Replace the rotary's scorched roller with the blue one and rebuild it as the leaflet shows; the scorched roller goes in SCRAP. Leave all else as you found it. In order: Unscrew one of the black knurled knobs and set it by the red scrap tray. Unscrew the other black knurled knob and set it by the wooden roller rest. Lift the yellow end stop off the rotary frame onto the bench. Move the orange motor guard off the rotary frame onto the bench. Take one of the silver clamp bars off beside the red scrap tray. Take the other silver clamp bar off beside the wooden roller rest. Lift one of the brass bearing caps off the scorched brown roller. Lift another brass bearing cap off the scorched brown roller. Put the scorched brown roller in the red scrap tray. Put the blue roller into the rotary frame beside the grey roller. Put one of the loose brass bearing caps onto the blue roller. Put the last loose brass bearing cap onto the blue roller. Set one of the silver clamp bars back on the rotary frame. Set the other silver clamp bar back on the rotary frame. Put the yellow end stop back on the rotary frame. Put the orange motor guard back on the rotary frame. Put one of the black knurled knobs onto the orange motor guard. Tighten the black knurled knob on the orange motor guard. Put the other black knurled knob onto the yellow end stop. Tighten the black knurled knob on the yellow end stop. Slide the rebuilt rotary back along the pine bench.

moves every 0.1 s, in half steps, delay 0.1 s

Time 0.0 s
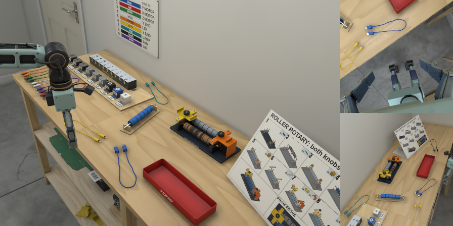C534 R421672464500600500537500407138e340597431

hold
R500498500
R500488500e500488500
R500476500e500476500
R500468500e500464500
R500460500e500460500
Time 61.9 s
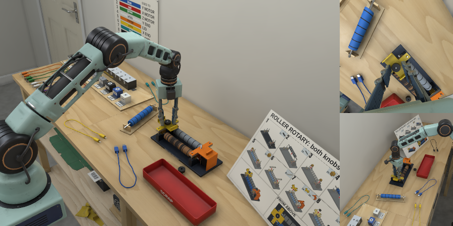C534 R501700529499600501599501513037e459593461

R499500502500610500500
R500500500500610500500
R501500498500610500500
R498500499499610502500
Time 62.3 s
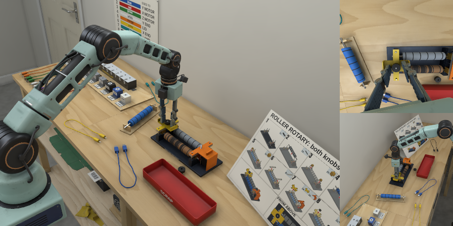C534 R501701529500600501577501436037e454593465

R498500499499610502500
R500500500500610500500
R500500500500610500500
R500500500500610500500
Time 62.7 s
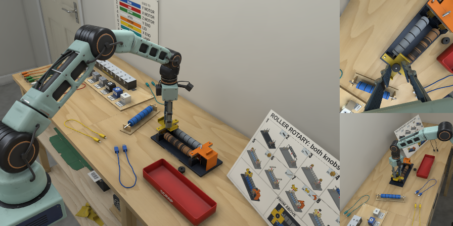C534 R501701529499600501503501400037e449593469

R500500500498610499500
R500500500498610499500
R499498502500608500500
R500500500500610500500
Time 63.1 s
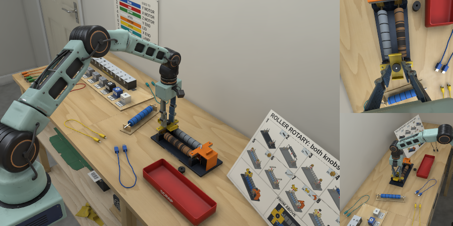C534 R501701529499600501428500431037e445594473

R500500500500610500500
R499500502500610500500
R497500501500610500500
R500500500500606500500
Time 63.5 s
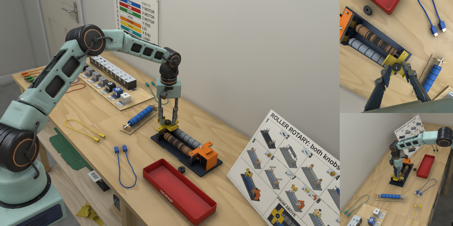C534 R501700529499600501400499507037e440595476

R500500500500590500500
R500500500498568499500
R500500500497538501500
R499500502500512500500
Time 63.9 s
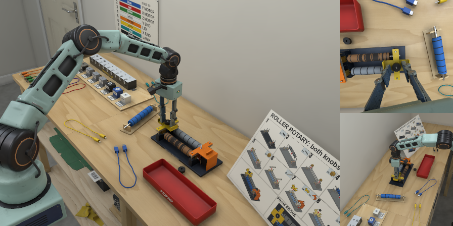C534 R501700528500600501420499560037e437597479

hold
R500500500500500500463
hold
hold
